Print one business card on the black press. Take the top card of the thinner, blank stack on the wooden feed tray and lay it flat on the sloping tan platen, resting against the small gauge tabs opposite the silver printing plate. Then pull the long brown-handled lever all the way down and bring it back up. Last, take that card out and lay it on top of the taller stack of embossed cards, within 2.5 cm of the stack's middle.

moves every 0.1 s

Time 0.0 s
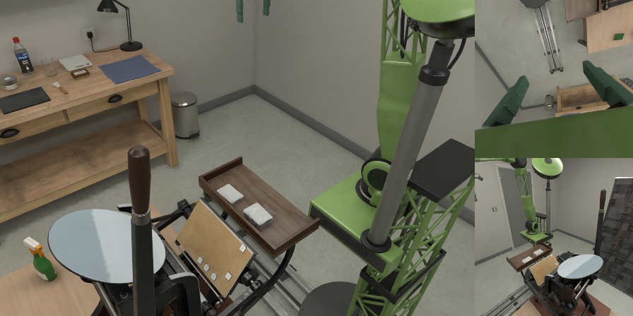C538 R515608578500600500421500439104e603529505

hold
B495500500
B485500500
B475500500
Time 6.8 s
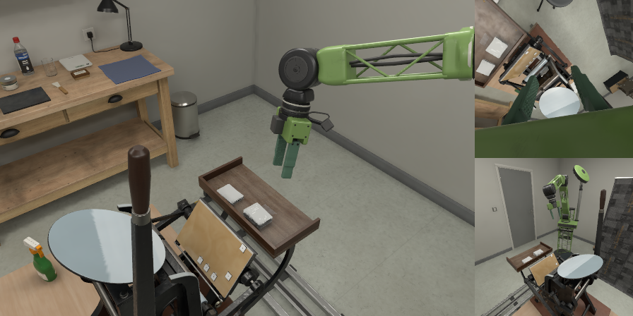C538 R526650423483595472520476405060e637566385

R477532538499492507500
R478533539499492507500
R480532538499493507500
R481533538500493508500
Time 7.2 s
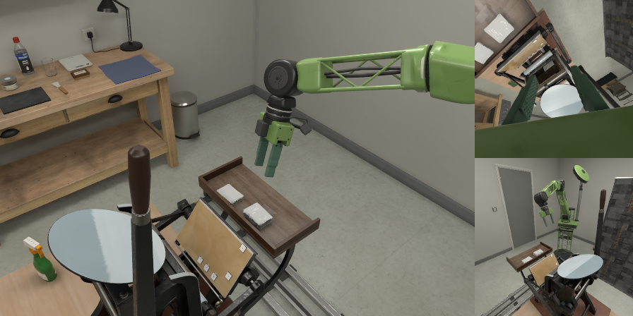C538 R517664440477592468533477409060e628579399

R482534538500493508500
R485535539500493508500
R486536540500493508500
R487536539500493508500
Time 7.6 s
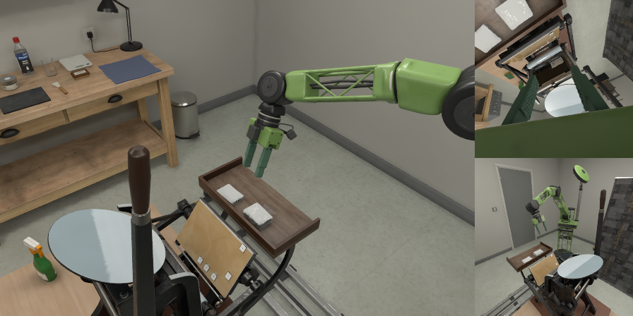C538 R510679457471589465546481413060e621594412

R489536539501494508500
R491537539501494508500
R493537538502494508500
R493538538502494508500
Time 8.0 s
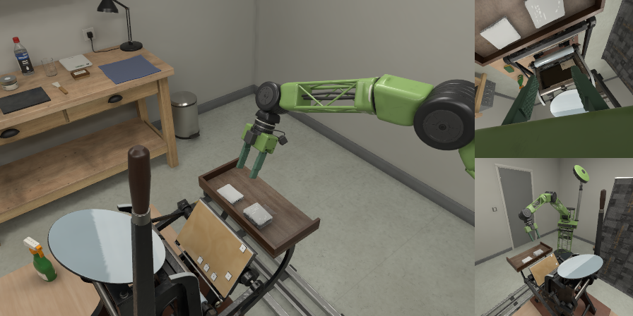C538 R506695473464586464556489418060e617610425

R495538538502494508500
R496538538502494508500
R494540537502495507500
R491540535502497506500
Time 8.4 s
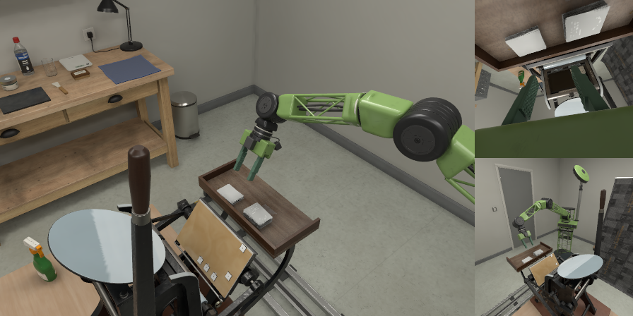C538 R504712489458583463563497423060e615628437

R489538530501498504500
R489534525501499503500
R490527517
R492518510
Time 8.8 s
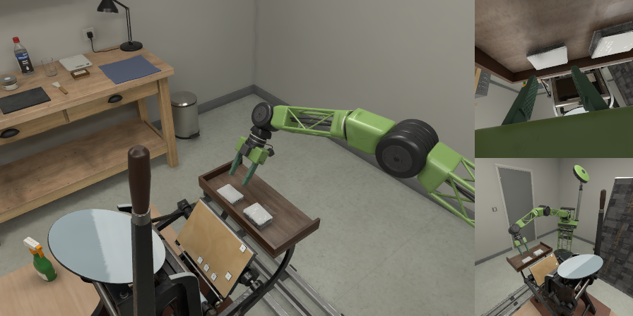C538 R500725499456582463564500423060e611648445

R496509505500500500500
R498505502
R499501501
hold
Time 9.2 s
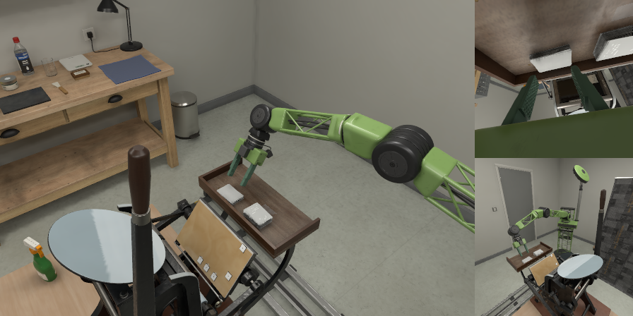C538 R499727500456582463564500424060e610653447

hold
hold
R497503497
R493507494500501500500
R487513490
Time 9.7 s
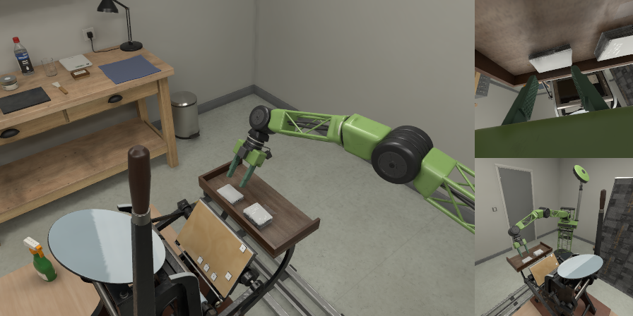C538 R497728499456582463564500423060e610654446

R483516487500502500500
R483518487
R486516489
R492511494
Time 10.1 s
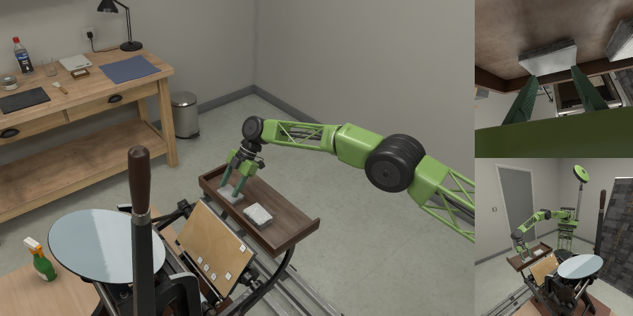C538 R491735493455582464563500422060e605659443

R497508498500501500500
R502504501
R505503503
R506503505500500500500
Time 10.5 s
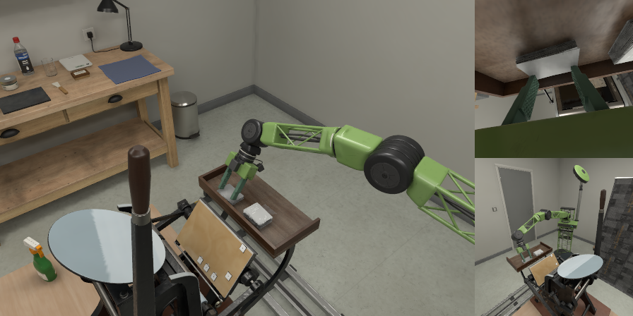C538 R491737493455582464562500422060e605659443

R507503506
R508503506
R508503506
R507503506
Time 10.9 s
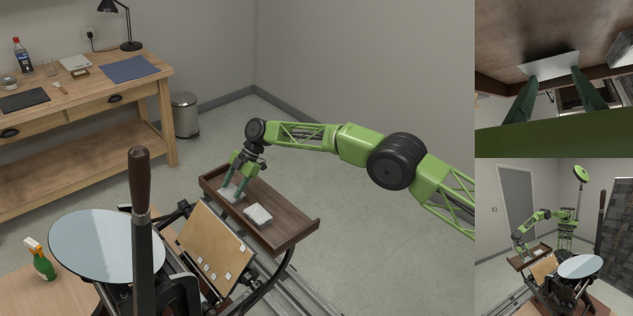C538 R493736495455582464562500422060e607657444

R506503505
hold
hold
hold
R500499501
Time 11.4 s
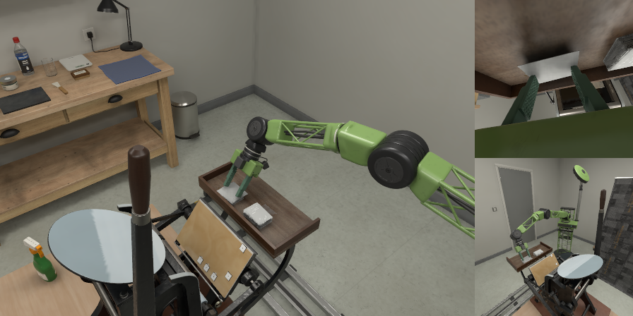C538 R495737496455582464562500422060e608657445

R501496501500500500536
R503493501
R505493503
R506496504
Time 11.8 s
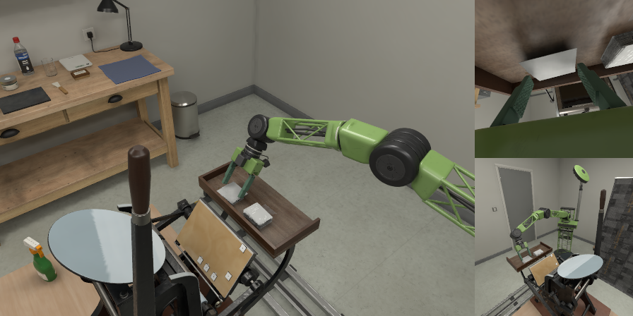C538 R496734497454582464562500422090e609655445

R506499505
R507498505
R507499506500501499500
R507500506
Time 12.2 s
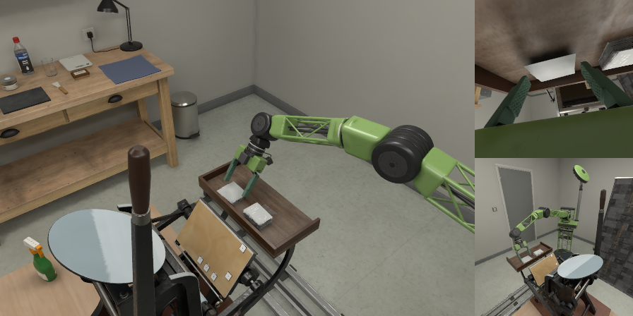C538 R499734499455582465562500421096e610653446

R506501504
R504503503
R502505501
R500506501
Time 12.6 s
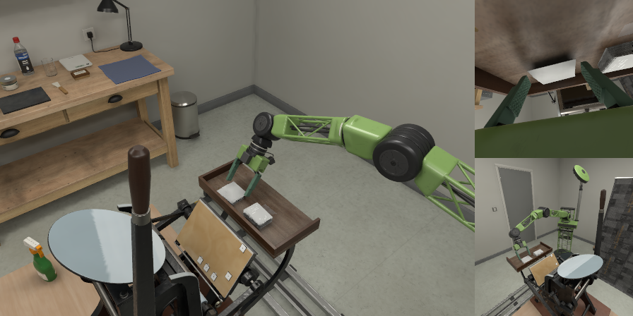C538 R501735501455582465561500421096e611653447

R500505500
R500504500
hold
hold
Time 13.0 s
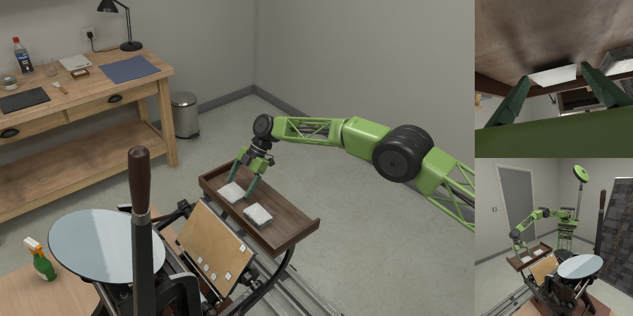C538 R501737501455582465561500421096e611654447

R500500500500500501486
hold
hold
hold
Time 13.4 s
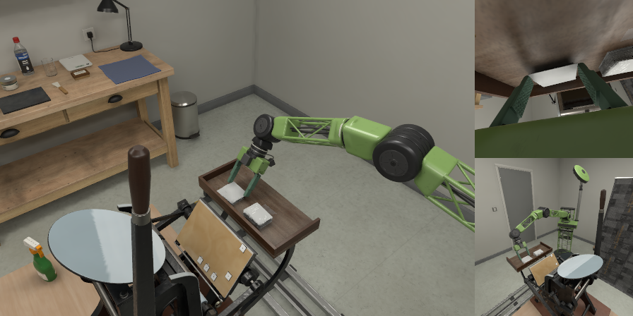C538 R501737501454582465561500421084e611653447

hold
hold
R500494500
R500487500
R499475497501500499500
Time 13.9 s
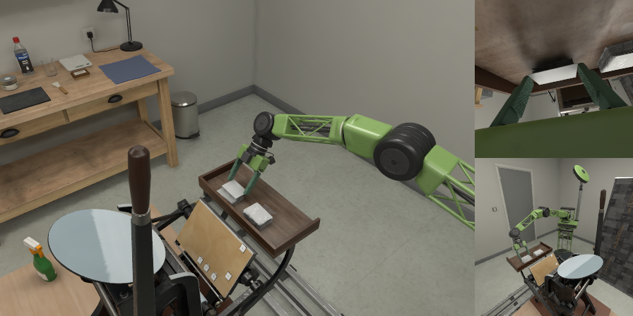C538 R501733501454582465561500421084e611652447

R497468491502500498500
R493471475503500495500
R489482459505500492500
R486492450507500491500
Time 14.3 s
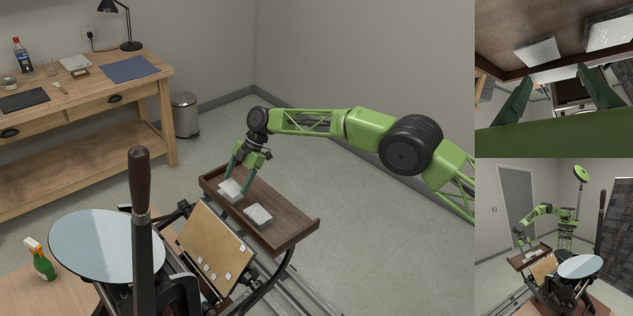C538 R497723488461587470561500421084e609640439

R486496449508500491500
R487498450508500490500
R486499449507500490500
R486498449507500490500
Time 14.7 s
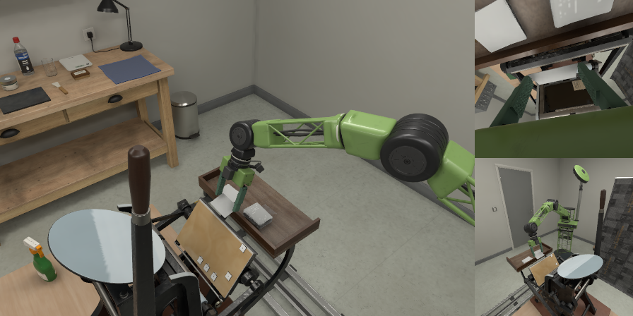C538 R491722466474594480561500421084e602629422

R486499450507500490500
R485499449508500490500
R486501449508500490500
R487509453509500489500
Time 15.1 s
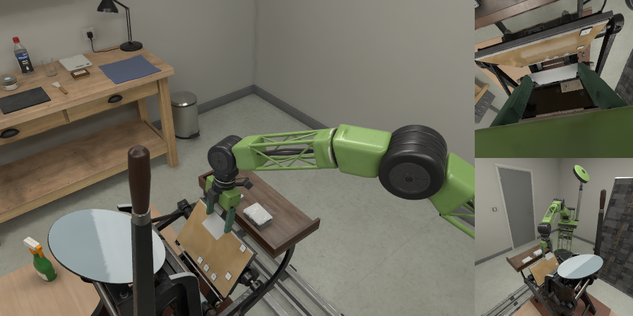C538 R485722445488599491561500421084e594626404

R486522459509500488500
R487533469509500488500
R490536479508500489500
R494530489506500492500
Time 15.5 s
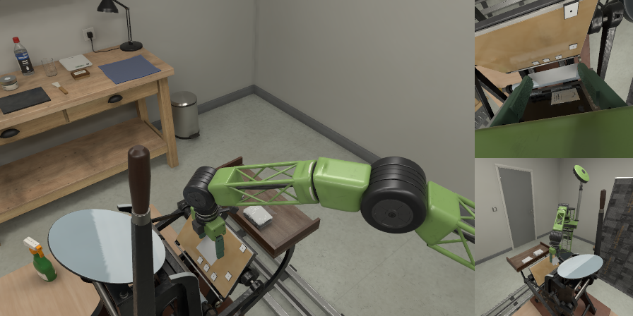C538 R480735433504600503561500421084e583638392

R496522495504500495500
R499511497502500497500
R499505499
hold
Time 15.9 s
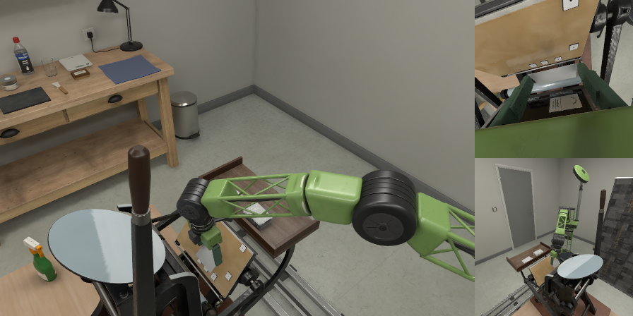C538 R480740432508599506561500421084e579645390

hold
hold
hold
R502504501502500498500
R504509503503500496500
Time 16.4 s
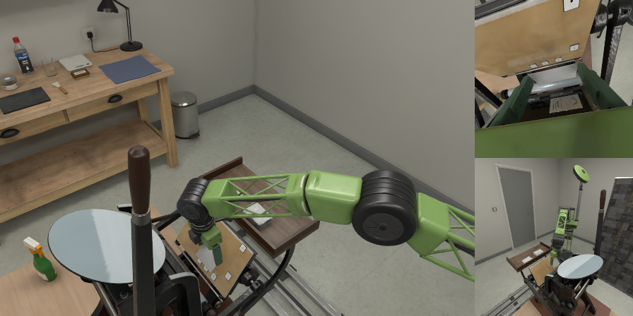C538 R480740432509599507561500421084e579646390

R507516505505500494500
R510521508506500491500
R511523508507500490500
R510525508508499490500
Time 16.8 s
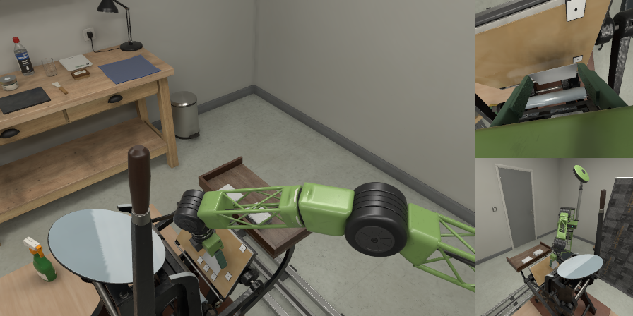C538 R484749435521597515561499421084e576655389

R509518507506499492500
R507513504504500495500
R504510502
R501507499
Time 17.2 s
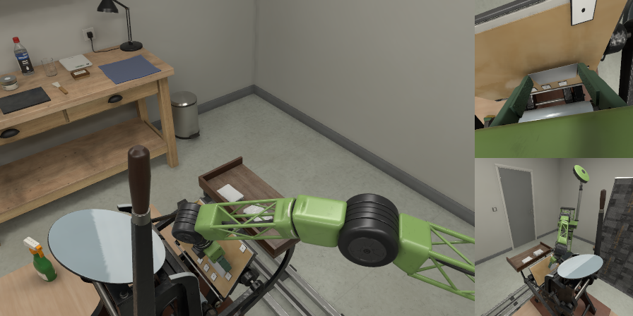C538 R487755437528594521561500421084e574661388

R499505498
R498505497
hold
R500501499500500500508
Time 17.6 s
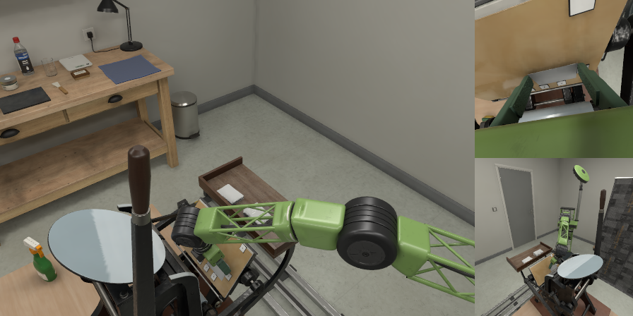C538 R486757436528594521561500421084e573663388

hold
hold
hold
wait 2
R497496498
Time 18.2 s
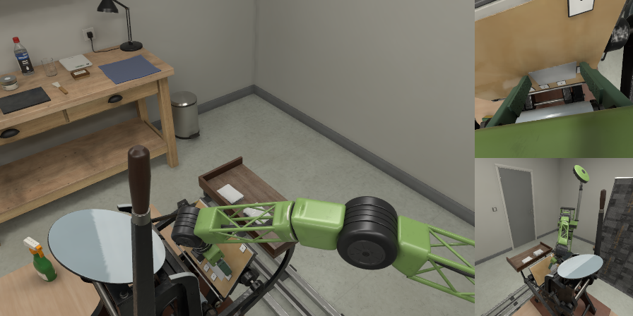C538 R486757436528594521561500421092e573663388

R494491496
R492479495499500501500
R493468496497500503500
R496456500495500506500
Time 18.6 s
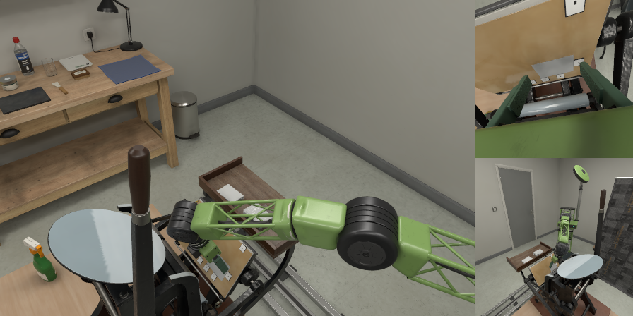C538 R483748434526595519561499421092e573660387

R501450503493500508500
R504447504492500509500
R505446503493500509500
R504446503494501510500
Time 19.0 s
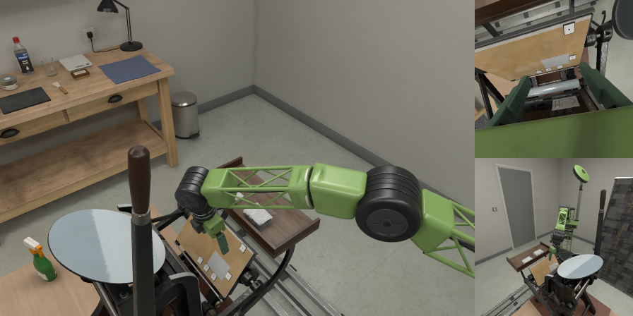C538 R484726435514598510561499421092e581639390

R502446504496503512500
R499450504499505514500
R494456504502507516500
R490464504505508517500
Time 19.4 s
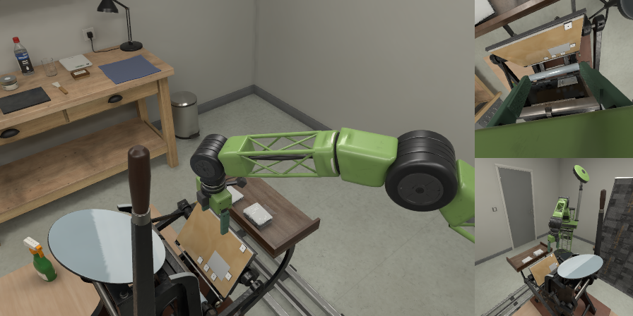C538 R484705437495600508555509417092e592618390

R487470504506509516500
R485477501506509516500
R483480500506508516500
R484478499506508517500
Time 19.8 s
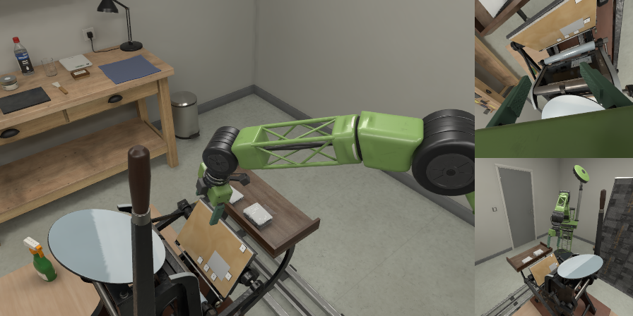C538 R478694438473594519540528413092e599604386

R484477497505507517500
R485476494504506517500
R486474492502506518500
R487472490501505519500
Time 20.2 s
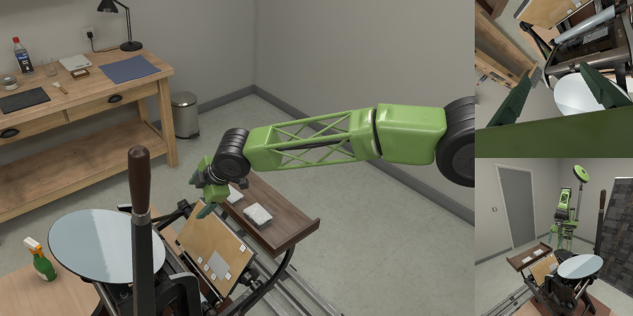C538 R471684436452584527522541411092e604595381

R488471489501504519500
R489470485500503519500
R491468482499502519500
R494466480497501519500
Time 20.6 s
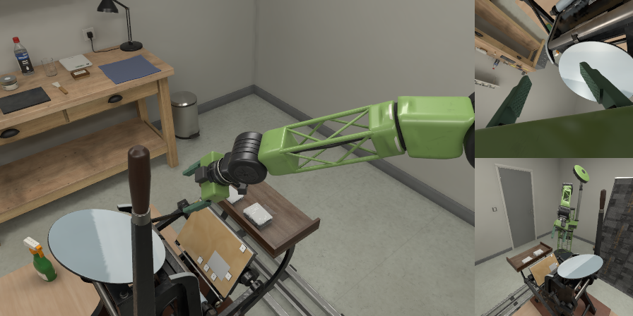C538 R466671430433567530505545411092e611585376

R495466478496500519500
R497467475496499518500
R499466473495499518500
R502465471494498518500
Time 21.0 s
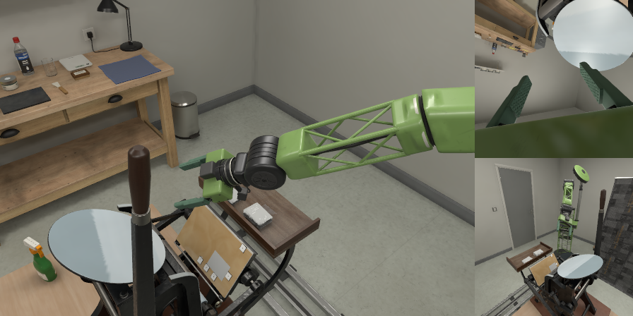C538 R465656420416548526494539408092e618577371

R504465469493496517500
R507466466492494517500
R509467465492494516500
R511467464491494516500
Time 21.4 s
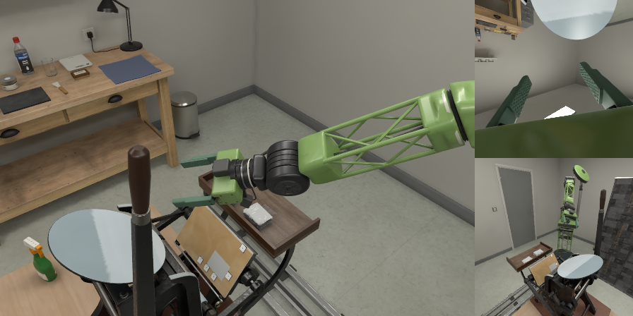C538 R468641406405528516492526404092e625569366

R513467463491493515500
R517468464490491514500
R519468464490491514500
R520468462490490513500
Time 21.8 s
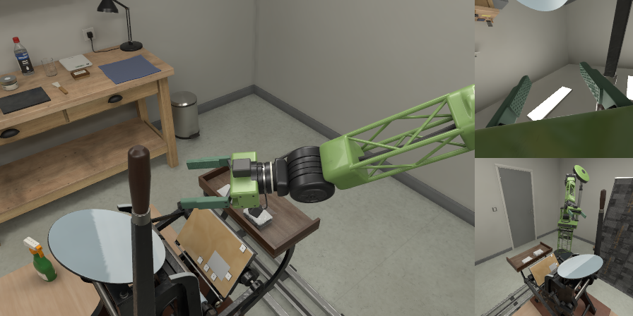C538 R475627390400509502499511401092e633562362

R520468460489490513500
R517464460489491512500
R508463460491494510500
R491464463494499507500
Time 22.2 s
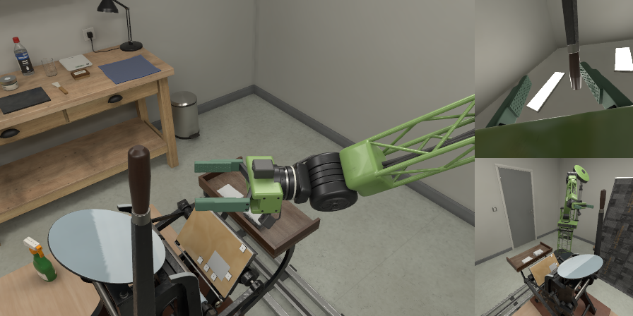C538 R481612373401491490510497401092e639556356

R475466469496504504500
R464473477497507501500
R461478484498508500500
R460485493499509500500
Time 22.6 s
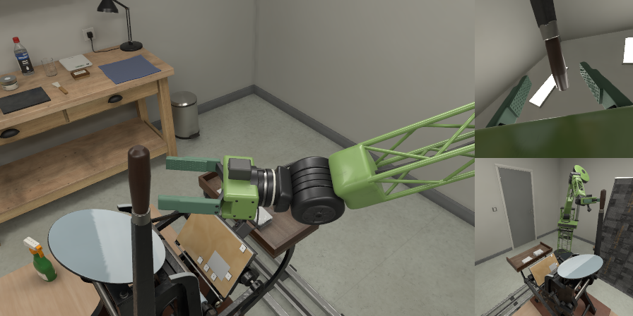C538 R468600362401488499502492400092e635559348

R459491500499509499500
R460496503499508499500
R464498503499507499500
R473499501499505499500
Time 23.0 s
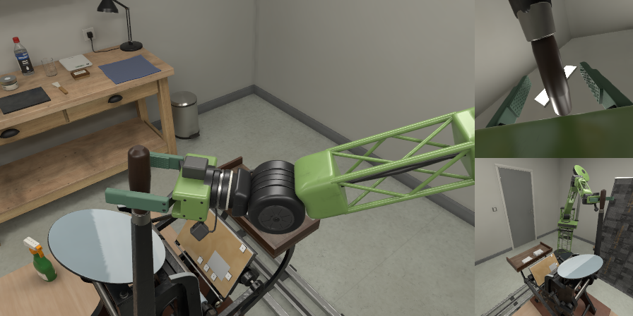C538 R452597362401489510491490401092e624567345

R482501500
R493500501500501500500
R498501501
hold
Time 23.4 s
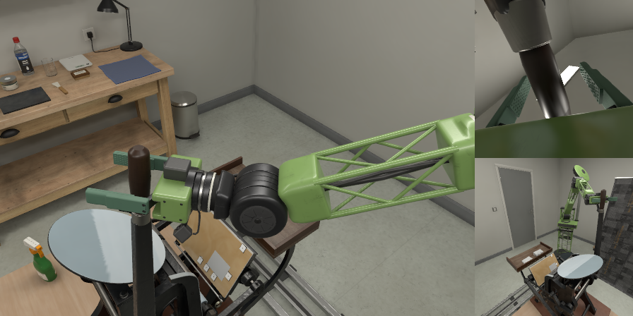C538 R447597362401490513488490401092e620570344

R500500500500500500460
R500500500500500500460
R500500500500500500460
R500500500500500500460
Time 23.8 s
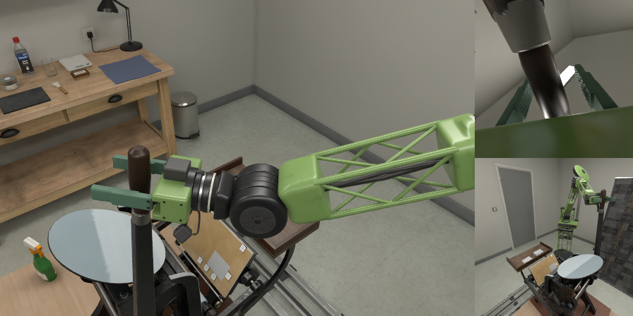C538 R447597362401490513488490401065e620570344

R500500500500500500460
R500500500500500500469
hold
hold
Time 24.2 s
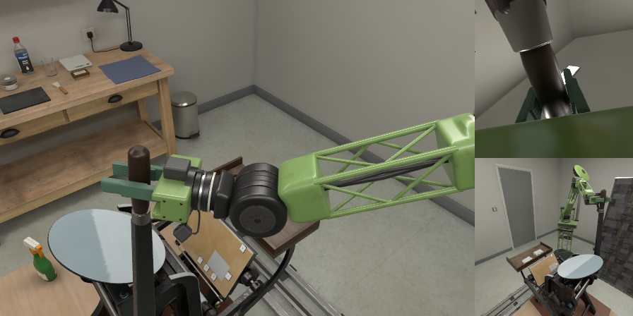C538 R447597362401490513489490401034e620570345

hold
hold
R503500502500501500500
R506500505499503501500
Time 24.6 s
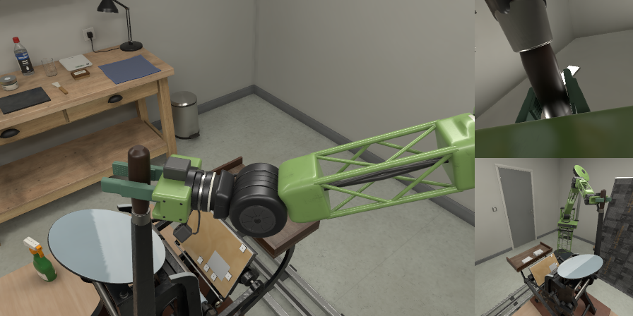C538 R447597363401490513488490401034e620570345

R513501510498505502500
R522503516496508503500
R534505524494510504500
R544508532494511506500
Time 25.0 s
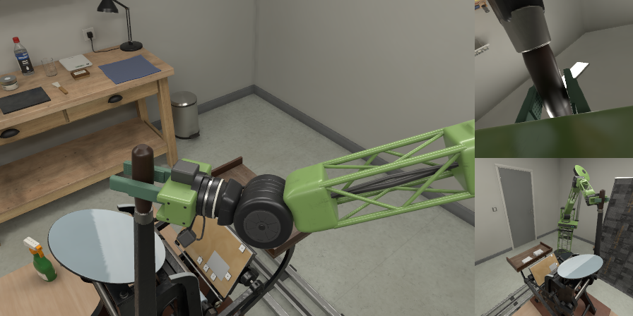C538 R452598366404488525477484404035e622568343

R550510540493512506500
R552513541491514506500
R551516541491515505500
R550517540491514505500
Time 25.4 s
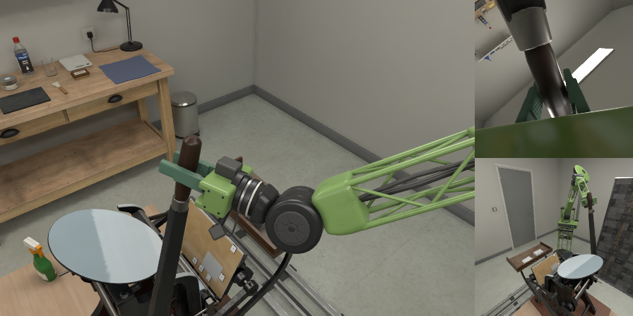C538 R470603381412485545460471413034e630562343

R549520539490512505500
R548522538490511505500
R547524538491509506500
R546526537491508506500
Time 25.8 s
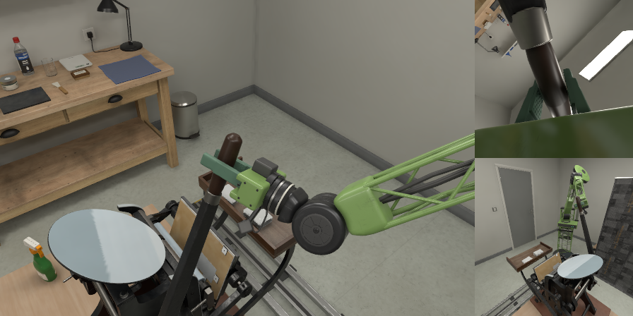C538 R487611394419485557453457423035e635558346

R545528535490506506500
R544530534490506506500
R543532533491506506500
R543534532491506506500
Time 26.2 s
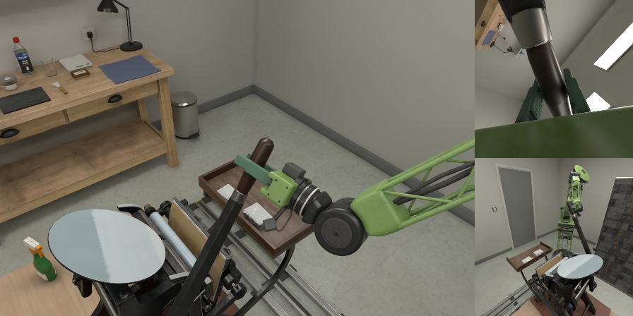C538 R503622405425485565452444432034e638556350

R542537531490506506500
R541538530490505506500
R539540529490504506500
R538541528491504506500
